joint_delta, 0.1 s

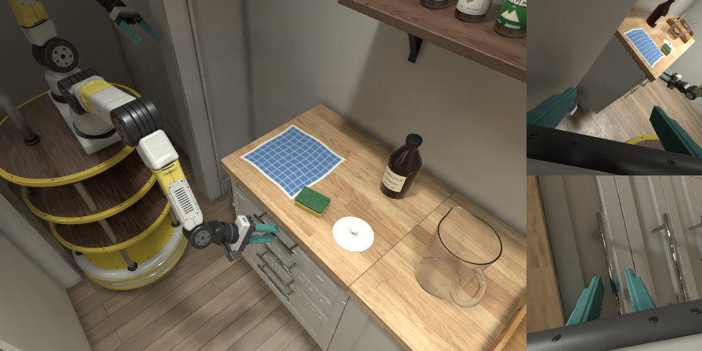R joints 84 61 -3 84 99 54 109, 337 -800 35, 81 -30 -50, -52 0 -85, 34. L joints 13 -6 -1 145 62 55 77, 400 35 363, 26 -78 -57, -76 -53 38, 110. Camera -47 -1268 1018, 40 53 -75, 78 -63 -2

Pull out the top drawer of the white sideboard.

R496506502493504494500500
